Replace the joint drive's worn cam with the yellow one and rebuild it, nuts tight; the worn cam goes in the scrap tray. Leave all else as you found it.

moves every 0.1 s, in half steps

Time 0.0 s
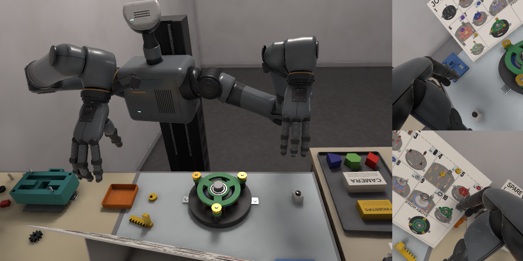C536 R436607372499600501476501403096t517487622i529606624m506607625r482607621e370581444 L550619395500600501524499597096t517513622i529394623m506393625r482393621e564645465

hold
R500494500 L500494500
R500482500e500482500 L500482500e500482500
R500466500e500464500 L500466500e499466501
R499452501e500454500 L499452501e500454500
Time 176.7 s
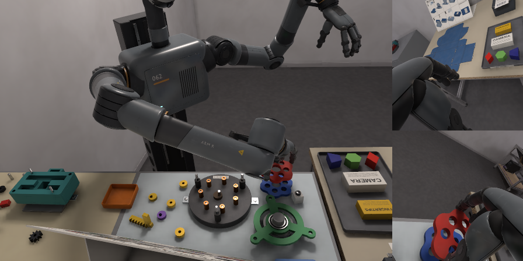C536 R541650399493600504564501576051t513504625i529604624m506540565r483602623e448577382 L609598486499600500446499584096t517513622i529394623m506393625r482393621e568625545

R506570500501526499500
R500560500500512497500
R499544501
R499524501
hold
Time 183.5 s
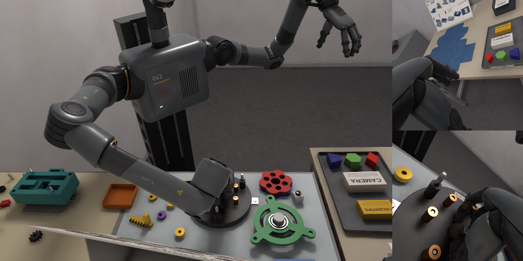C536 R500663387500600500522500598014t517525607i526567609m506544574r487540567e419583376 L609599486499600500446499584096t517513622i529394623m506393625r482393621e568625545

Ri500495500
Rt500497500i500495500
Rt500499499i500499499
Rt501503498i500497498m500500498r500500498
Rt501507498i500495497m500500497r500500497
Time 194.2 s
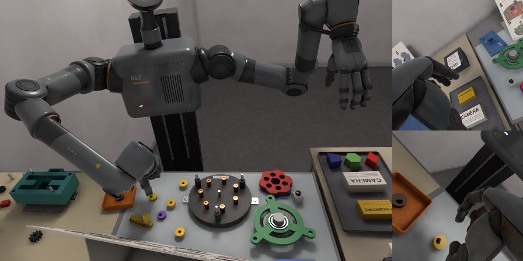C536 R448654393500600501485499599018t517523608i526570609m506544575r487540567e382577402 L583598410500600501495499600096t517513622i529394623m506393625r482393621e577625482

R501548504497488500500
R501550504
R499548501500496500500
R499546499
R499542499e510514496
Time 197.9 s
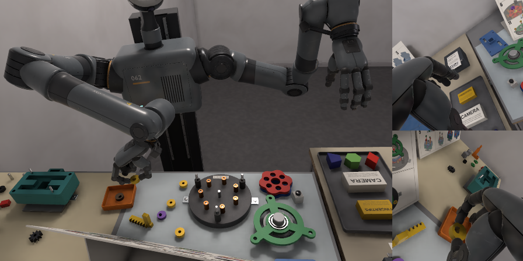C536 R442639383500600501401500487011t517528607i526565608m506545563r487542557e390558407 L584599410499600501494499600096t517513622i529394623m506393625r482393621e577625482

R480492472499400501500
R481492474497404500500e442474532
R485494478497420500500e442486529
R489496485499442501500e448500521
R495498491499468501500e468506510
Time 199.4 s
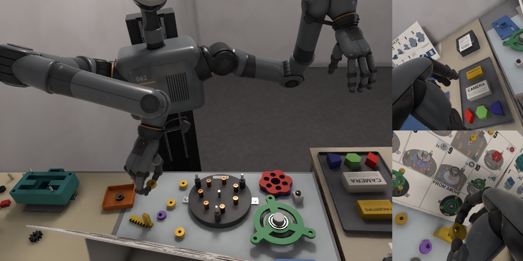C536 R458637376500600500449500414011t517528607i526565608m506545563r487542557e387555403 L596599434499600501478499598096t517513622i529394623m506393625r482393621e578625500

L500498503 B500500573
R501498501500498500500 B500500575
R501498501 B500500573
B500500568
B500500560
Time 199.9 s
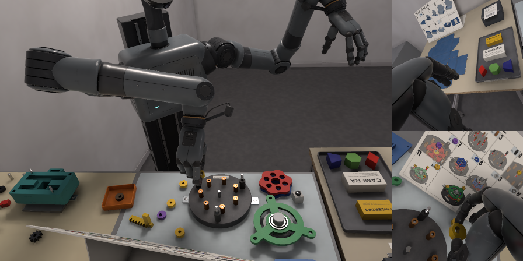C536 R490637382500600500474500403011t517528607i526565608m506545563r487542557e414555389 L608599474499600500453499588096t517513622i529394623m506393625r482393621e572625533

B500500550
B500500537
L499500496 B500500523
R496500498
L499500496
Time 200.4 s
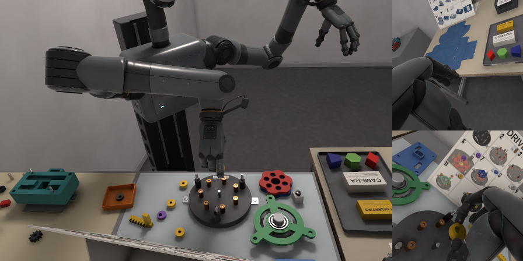C536 R501637387500600500484500401011t517528607i526565608m506545563r487542557e427555385 L609599489499600500444499583096t517513622i529394623m506393625r482393621e566625547

hold
R499500499500502500500
hold
hold
R490510498498502504500
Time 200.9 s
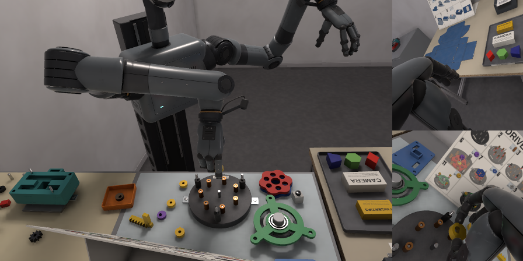C536 R500637386499600500482499402011t517528607i526565608m506545563r487542557e427555385 L609599489499600500445499583096t517513622i529394623m506393625r482393621e567625547

R482524495497504508500
R486544497498502507500
R496558498
R499556499500502503500
R500540500
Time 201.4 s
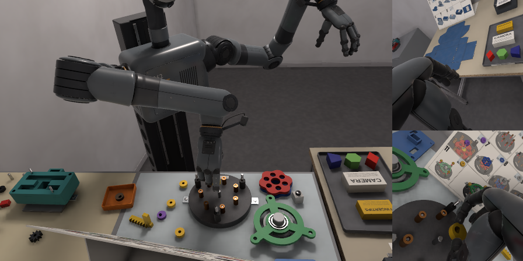C536 R497649385494600499480497402011t517528607i526565608m506545563r487542557e431559383 L609599489499600500445499583096t517513622i529394623m506393625r482393621e567625547

R500520500
hold
hold
Rt502506499i499492497r500501499
R500502500
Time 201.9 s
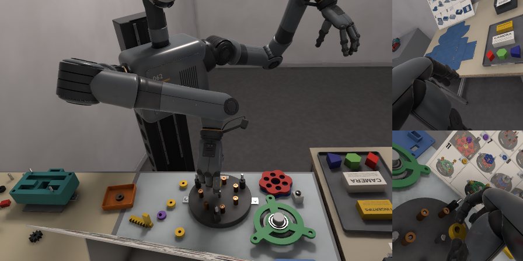C536 R497651385495600498480497402011t517527607i526565609m506545563r486543556e433560383 L609599489499600500445499583096t517513622i529394623m506393625r482393621e567625547

R500518500497500500500
R499532501494500503500
R499538501
R501532501
R500520500
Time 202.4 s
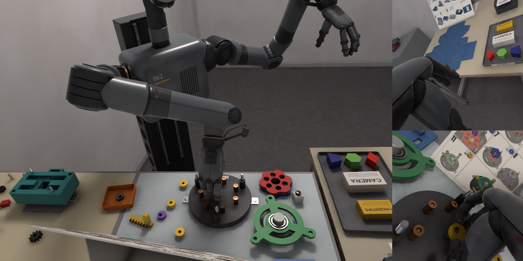C536 R497659386493600496480495402011t517527608i526564609m506545563r486543556e437564382 L609599489499600500445499583096t517513622i529394623m506393625r482393621e567625547

hold
hold
hold
R500508500500496500500
R500516500500490500500
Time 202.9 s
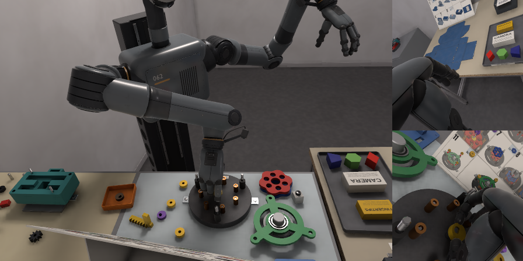C536 R497660386493600496483495402011t518527608i526564609m506545563r486543556e437565382 L609599489499600500445499583096t517513622i529394623m506393625r482393621e567625547

R499514501
R499504501500496500500
hold
hold
R499510499
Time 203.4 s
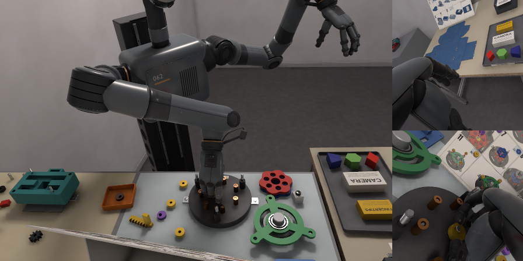C536 R497661386494600496486495401011t518527608i526564609m506545563r486543556e437565382 L609599489499600500445499583096t517513622i529394623m506393625r482393621e567625547

R499518499
R500514500
hold
hold
Rt501503499i500496498
Rt499500500i500499500
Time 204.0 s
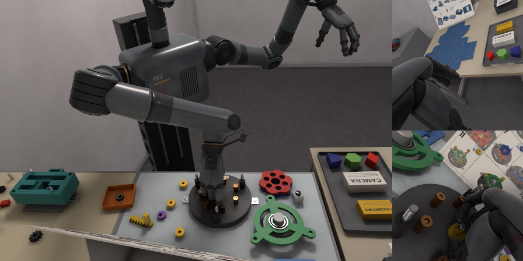C536 R497664385494600496486495401011t518527608i526564609m506545563r486543556e438566382 L609599489499600500445499583096t517513622i529394623m506393625r482393621e567625547

Rt500499500i500501500
Rt500498500i500502500
Rt500497500i500502499
R499502499t500496501i500503500
Rt500495501i500504500
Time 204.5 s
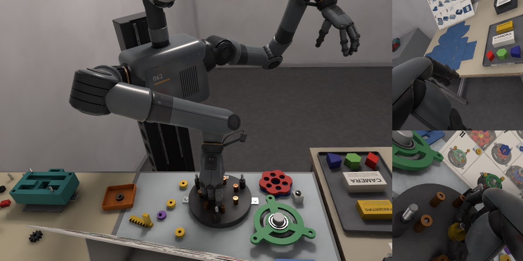C536 R497664386494600495486495401015t517524607i526567608m506545563r486543556e438567382 L609599489499600500445499583096t517513622i529394623m506393625r482393621e567625547

Rt500496500i500504500
Rt500496500i500504500
hold
Ri500503501
Rt500499501i500503501
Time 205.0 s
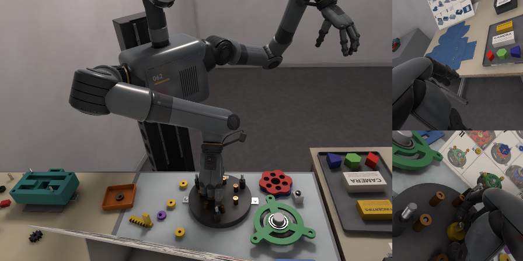C536 R497664386494600495485494401020t518520607i526570608m506545563r486543556e438567382 L609599489499600500445499583096t517513622i529394623m506393625r482393621e567625547

hold
hold
R501490499
R501470499
R501448499t500501500
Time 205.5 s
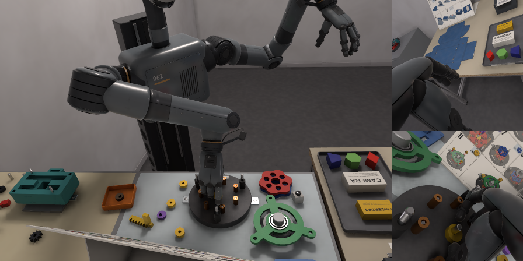C536 R497661385494600495485495401022t517520608i526572609m506545563r486543556e437565382 L609599489499600500445499583096t517513622i529394623m506393625r482393621e567625547

R500434500t500502500i500499500m500499505r500498504
R499430501m500500506r500497506e474462513
R500434503m500500506r500498507e477464513
R500452500i500499500m500500506r500499506
R501478499m500499505r500500505
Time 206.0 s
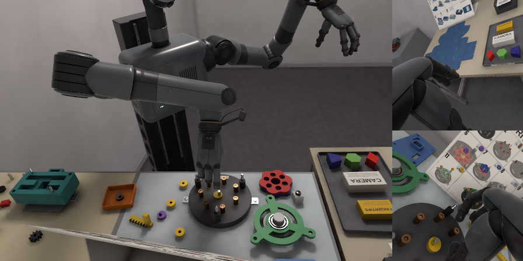C536 R497644386494600495486494401019t518522608i526571609m506544570r487540564e430556384 L609599489499600500445499583096t517513622i529394623m506393625r482393621e567625547

Rm500499504
hold
hold
R499494501m500500501
R497490500
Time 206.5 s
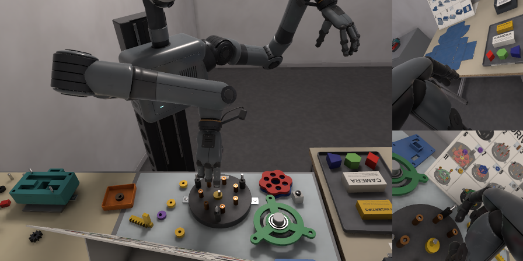C536 R497643386493600495485495401018t518522608i526570609m506543574r487540567e430556385 L609599489499600500445499583096t517513622i529394623m506393625r482393621e567625547

R499492499
hold
hold
hold
Rt502491509i499492503m500498491r500498505
Rt503494509i500495503r500502510
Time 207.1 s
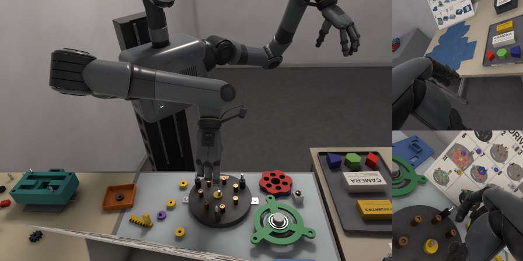C536 R497642385493600495485495401019t518520610i526569610m506543573r487540568e430556385 L609599489499600500445499583096t517513622i529394623m506393625r482393621e567625547

Rt502492509i499495503m500498492r500503510
Rt500491506i500504504m500498496r500504510
Rt499491505i500505504m500499498r500505510
Rt499491504i501506504r500506510
Rt499492503i500505504r500507510
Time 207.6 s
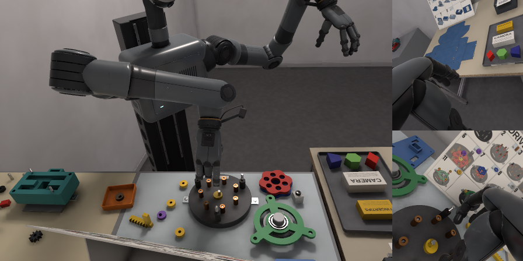C536 R497642385493600495485495401033t519506622i526570616m506540564r487546585e430556385 L609599489499600500445499583096t517513622i529394623m506393625r482393621e567625547

Rt499493502i500505503r499508509
Rt499493501i500505503r499509509
Rt499492500i500505503r499510508
Rt499492499i500505502r499511508
Ri500505502r499512507
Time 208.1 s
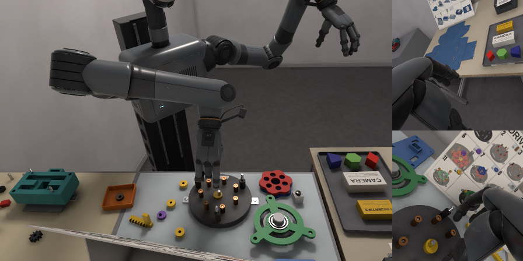C536 R497642385493600495485495401050t517493624i526578622m506540564r486560599e430556385 L609599489499600500445499583096t517513622i529394623m506393625r482393621e567625547

R501498501500504500500i501506502r499512506
R511498503501526499500r499510505
R524498505500554497500i500505501r499507505
R537500507500578497500i500505501r500505504
R545500510500594497500i500505501r500504504e590528515
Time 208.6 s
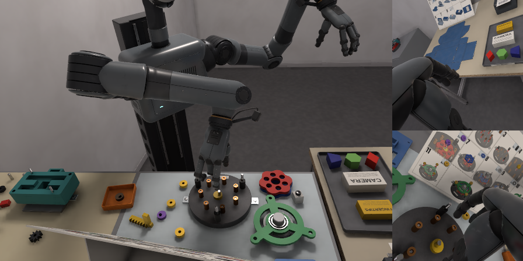C536 R502642387494600498451495413056t517491623i527587624m506540564r485575608e441559386 L609599489499600500445499583096t517513622i529394623m506393625r482393621e567625547

R546500512500600497500i500505501r500504504e589516529
R543500512499602496500i500505501r500504504e579510536
R542498510499602496500i500505500r500504503e567516531
R544498509499600496500i501506500r500505503e554528521
R545500507499602496500i501506499r500505503e541542509
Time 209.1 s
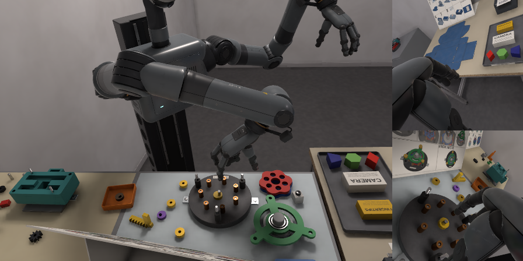C536 R514642390496600501401496489061t517491623i528595625m506540564r484582614e461564393 L609599489499600500445499583096t517513622i529394623m506393625r482393621e567625547

R544502509497602497500i500505499r500505503
R544502509497602497500i500505499r500505502
R544500509497602497500r500505502
R544500509499604499500i500503500r500505502
R544500509499602499500i500503500r500505502
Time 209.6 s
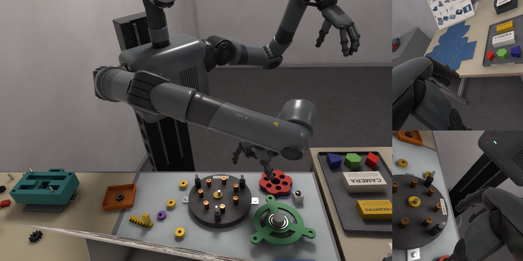C536 R526642393497600500434498575065t517491623i529603624m506540564r483590618e465577392 L609599489499600500445499583096t517513622i529394623m506393625r482393621e567625547

R544500509497602500500i500504499r500505502
R544502509499602501500i500505498r500505501
R544502509500602500500r500506501
R541506509500602500500r499506501
R535524506501600499500r500506501
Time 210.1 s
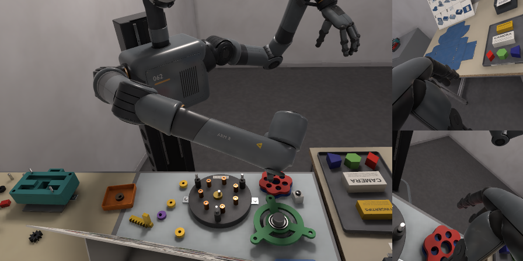C536 R538643396493600501524501597067t517491623i529609622m506540564r483599621e456577386 L609599489499600500445499583096t517513622i529394623m506393625r482393621e567625547

R528544504501590499500r500505500
R514552501501566499500
R504548499499540499500e478498491
R500530500499518499500
R499510501500506497500
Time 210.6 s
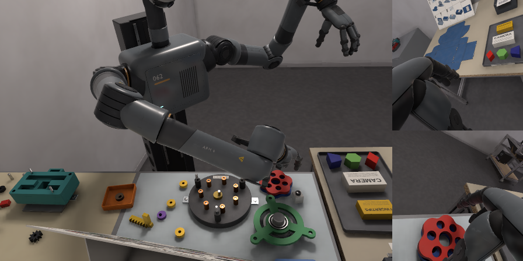C536 R542654397493600504570501572068t517491623i529609622m506540564r482604621e449577382 L609599489499600500445499583096t517513622i529394623m506393625r482393621e567625547

hold
hold
R495516510500506500500i500498501
R495534518500512500500
R495544515500510500500
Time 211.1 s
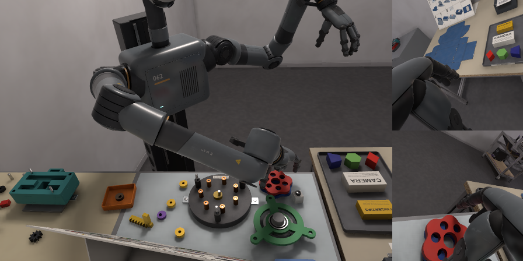C536 R542657399494600505573501568067t517491623i529608623m506540564r482604621e448578381 L609599489499600500445499583096t517513622i529394623m506393625r482393621e567625547

R498542504i500501500
R499528499
R499510499
hold
hold
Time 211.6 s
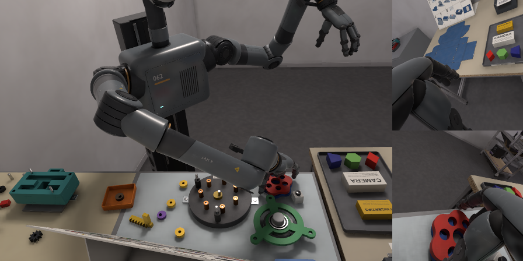C536 R541663400495600505574501567067t517490623i529607623m506540564r482604621e448581381 L609599489499600500445499583096t517513622i529394623m506393625r482393621e567625547

hold
Rt499503500i500498501r500496501
R500500500t498510501i500499500r501492502
Rt497519503i499492503r501492502
Rt499519502i499492502r501492501
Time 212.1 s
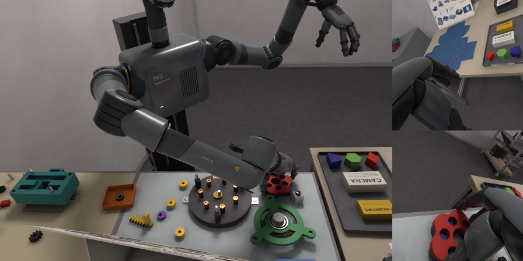C536 R541663400495600505574501567055t515501625i529603624m506540564r483598622e448581381 L609599489499600500445499583096t517513622i529394623m506393625r482393621e567625547

Rt500519501i499492502r501492501
Rt499520500i499492502
Rt498520500i499492502
Rt496519500r501491501
hold
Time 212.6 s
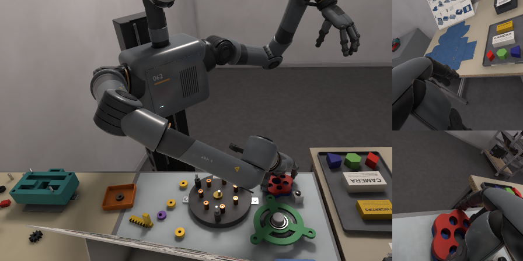C536 R541663400495600505574501567052t512503625i529603624m506540564r483599622e448581381 L609599489499600500445499583096t517513622i529394623m506393625r482393621e567625547

hold
R500490500
R500480500
R500474500
R499478501
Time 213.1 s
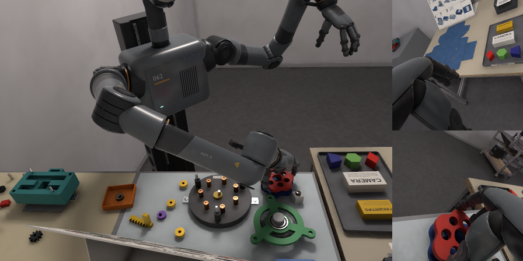C536 R541659400495600505574501567052t511503624i529603624m506540564r483600622e447579381 L609599489499600500445499583096t517513622i529394623m506393625r482393621e567625547

R499486501
hold
hold
hold
R500470500500492500500
R496440498499482499500
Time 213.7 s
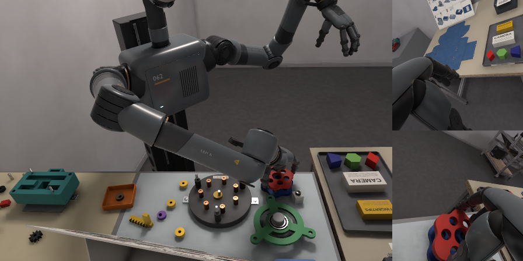C536 R541656400494600505573501569052t511503624i529603624m506540564r483600622e447577381 L609599489499600500445499583096t517513622i529394623m506393625r482393621e567625547

R483424494499458499500
R466428490499434501500
R448452482499414501500
R434482476499400501500
R428498472500394503500
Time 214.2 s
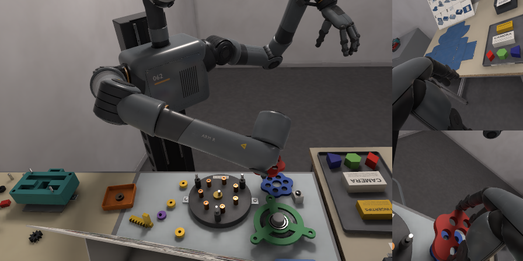C536 R531642396495600500517501598052t511503624i529603624m506540564r483600622e449575383 L609599489499600500445499583096t517513622i529394623m506393625r482393621e567625547

R426502473500394503500e529500514
R426502473500394503500e521488514
R426500473498392504500
R425500472498392504500
R426504473498394504500
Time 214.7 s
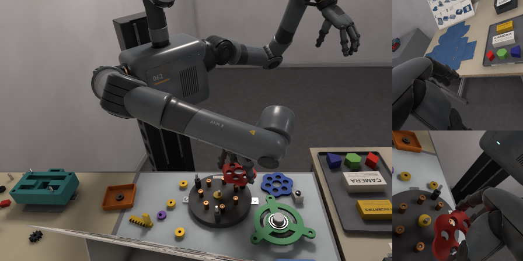C536 R513642388496600496434501575052t511503624i529603624m506540564r483600622e452572385 L609599489499600500445499583096t517513622i529394623m506393625r482393621e567625547

R432518473500398503500
R443534479498408504500e479474501
R465546486498432504500e493488501
R486548494500458503500
R496534498500480503500
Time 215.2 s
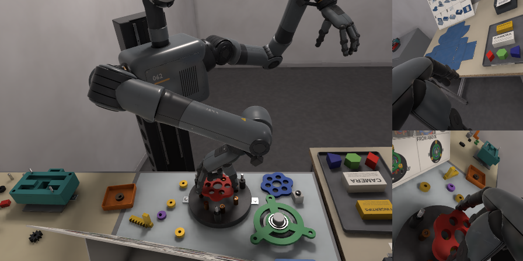C536 R500650382499600495400499505052t511503624i529603624m506540564r483600622e448567385 L609599489499600500445499583096t517513622i529394623m506393625r482393621e567625547

hold
R499500501500500500500
hold
hold
hold
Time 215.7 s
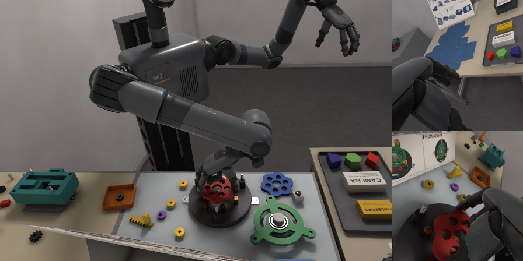C536 R499652382499600495400499502052t511503624i529603624m506540564r483600622e449568385 L609599489499600500445499583096t517513622i529394623m506393625r482393621e567625547

R498508504500498500500
R498514507
R497516506500498500500
R499514501
R500508500
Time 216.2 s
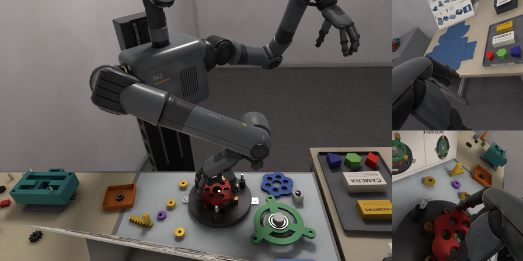C536 R499655383499600495400499501052t511503624i529603624m506540564r483600622e449569384 L609599489499600500445499583096t517513622i529394623m506393625r482393621e567625547

R500502500
hold
hold
R499514501
R499524501500498500500
R500518500
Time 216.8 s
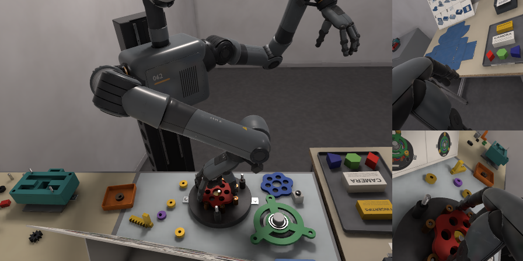C536 R499658384499600495400499500052t511503624i529603624m506540564r483600622e450571384 L609599489499600500445499583096t517513622i529394623m506393625r482393621e567625547

R500508500
hold
hold
R500502500
R500500497
R500500497
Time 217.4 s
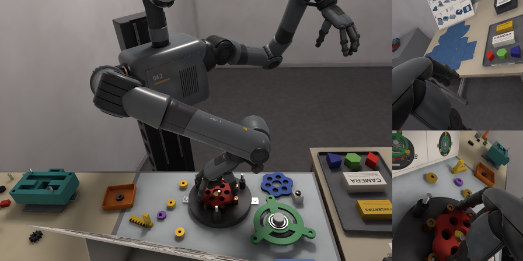C536 R499658383499600495400499500052t510503624i529603624m506540564r483600622e450571384 L609599489499600500445499583096t517513622i529394623m506393625r482393621e567625547

R501500499500498500500
R503502500
R501502501500498500500
R500500503
hold
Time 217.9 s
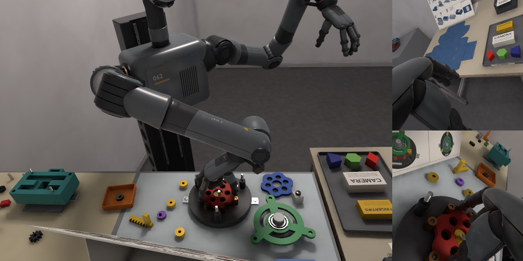C536 R500658384499600495400499498052t510503624i529603624m506540564r483600622e450571384 L609599489499600500445499583096t517513622i529394623m506393625r482393621e567625547

R499498501500502500500
R497500503500504500500
R496500501500504500500
R497500500500504500500
R497500500500504500500
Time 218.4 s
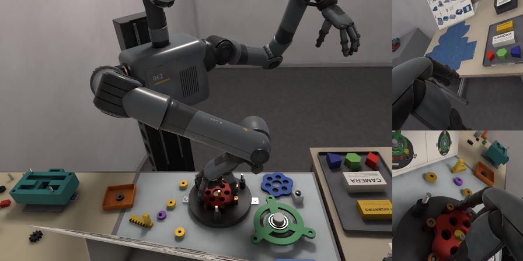C536 R499658384499600494400499501052t510503624i529603624m506540564r483600622e450571384 L609599489499600500445499583096t517513622i529394623m506393625r482393621e567625547

R497500497
hold
R500500497
R501500499500498500500
R500502500500496500500
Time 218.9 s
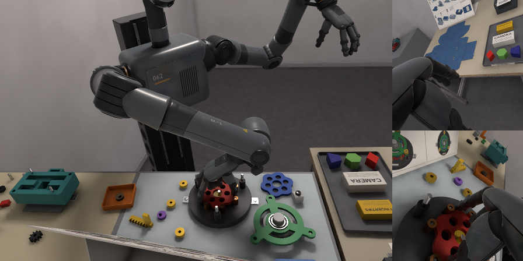C536 R499659383499600495400499502052t510503624i529602624m506540564r483600622e450571384 L609599489499600500445499583096t517513622i529394623m506393625r482393621e567625547

R501502501
R501502501
hold
hold
hold
R499504501t504510501i500495501r501494501
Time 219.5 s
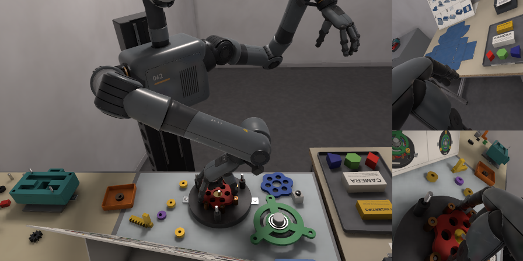C536 R499659383499600495400499500052t510503624i529602624m506540564r483600622e450571384 L609599489499600500445499583096t517513622i529394623m506393625r482393621e567625547

R499508501
hold
R499504499
hold
Rt500506501i500497501r501497501
Rt502500500i500502499r500501500
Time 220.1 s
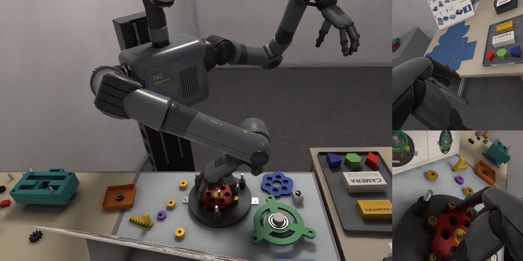C536 R499660384499600495400499500053t513502625i529603624m506540564r483600622e450572384 L609599489499600500445499583096t517513622i529394623m506393625r482393621e567625547

hold
Ri500502499r500502500
Rt502500500i500502499
hold
Rr500501500
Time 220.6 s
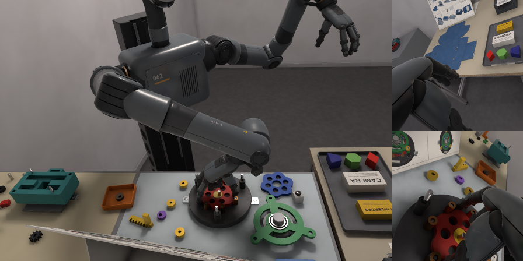C536 R499660384499600495400499500056t514501624i529606622m506540564r482602622e450572384 L609599489499600500445499583096t517513622i529394623m506393625r482393621e567625547

Rt502500500i500499500
Rr500501500
Rr500501500
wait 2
R499482499t505495500i500503499
R500462500t509501502i500503500
R500446500t504495500
